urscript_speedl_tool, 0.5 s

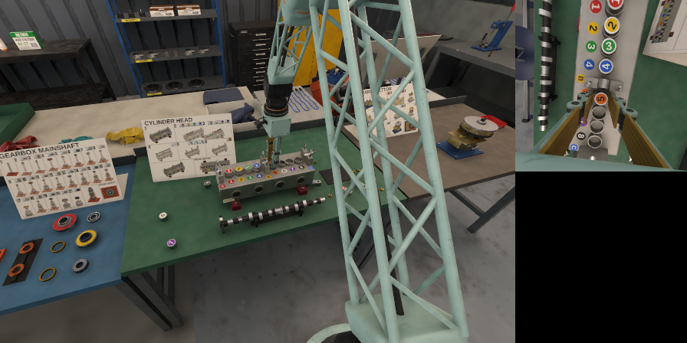R 68 659 779, 0 100 0, -28 0 96, 37. Base. Head -16 43. Camera 1621, 0 68 73, 100 0 0

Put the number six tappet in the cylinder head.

speedl(in_tool([0.000, 0.000, -0.030, 0.00, 0.00, 0.00]), a=5)
rq_move(185)
set_base([0.000, 0.000, 0.000])
set_head([0.00, 0.00])
